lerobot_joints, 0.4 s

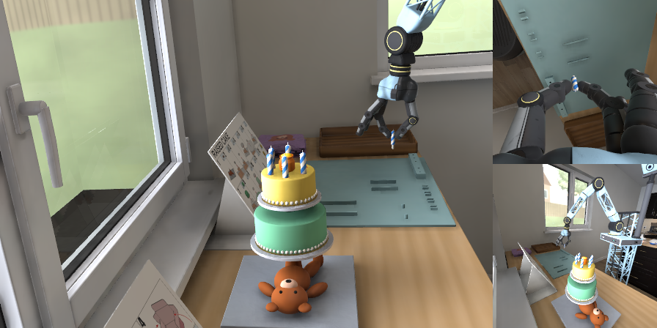R joints 3 32 -8 115 13 28 -26, 665 -102 956, 10 1 -99, 99 9 10, 7, tips 0 -17 175, 30 96 176, 0 13 178, -30 95 176. Torso joints 556. Camera 235 1447 1398, 51 -81 -31, -86 -51 -9
{"j1.pos": 3.3, "j2.pos": 32.3, "j3.pos": -8.5, "j4.pos": 115.2, "j5.pos": 12.9, "j6.pos": 27.7, "j7.pos": -26.3, "grip.pos": 5, "thumb_x.pos": 0.0, "thumb_y.pos": -16.8, "thumb_z.pos": 175.4, "index_x.pos": 30.3, "index_y.pos": 96.4, "index_z.pos": 175.5, "middle_x.pos": 0.0, "middle_y.pos": 13.5, "middle_z.pos": 177.9, "ring_x.pos": -30.3, "ring_y.pos": 95.0, "ring_z.pos": 176.1, "t1.pos": 556.4}

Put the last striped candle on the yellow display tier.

{"j1.pos": -10.4, "j2.pos": 29.6, "j3.pos": -12.7, "j4.pos": 115.7, "j5.pos": 12.3, "j6.pos": 30.5, "j7.pos": -9.5, "grip.pos": 0, "thumb_x.pos": 0.0, "thumb_y.pos": -10.3, "thumb_z.pos": 173.1, "index_x.pos": 30.3, "index_y.pos": 94.2, "index_z.pos": 176.3, "middle_x.pos": 0.0, "middle_y.pos": 2.1, "middle_z.pos": 173.6, "ring_x.pos": -30.3, "ring_y.pos": 94.6, "ring_z.pos": 176.0, "t1.pos": 556.4}
